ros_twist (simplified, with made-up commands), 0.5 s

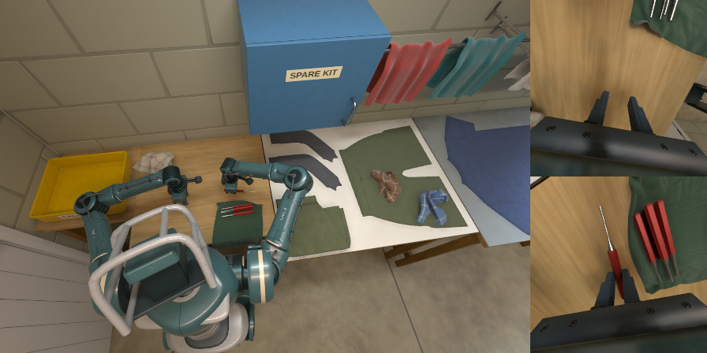R 453 -119 54, 0 0 -100, -99 13 0, 14. L 405 93 94, 0 2 -100, -100 -1 0, 34. Base. Camera -56 -201 1080, 49 -6 -87, -9 -100 2

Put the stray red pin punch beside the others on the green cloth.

right_twist: {linear: {x: -0.059, y: -0.016, z: 0.002}, angular: {x: 0.00, y: 0.01, z: -1.29}}
right_gripper: {position: 0.009}
left_twist: {linear: {x: 0.000, y: 0.000, z: 0.000}, angular: {x: 0.00, y: 0.00, z: 0.00}}
left_gripper: {position: 0.034}
cmd_vel: {linear: {x: 0.000, y: 0.000}, angular: {z: 0.000}}
